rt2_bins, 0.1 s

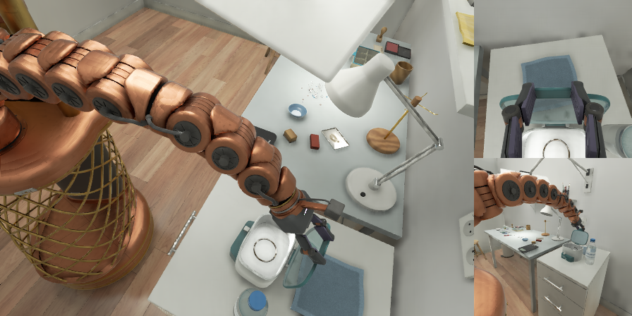R 402 825 246, 42 63 -65, 83 -56 -1, 44. Camera 557 592 764, -59 11 -80, 7 99 9

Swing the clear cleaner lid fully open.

0 128 128 128 128 128 128 149
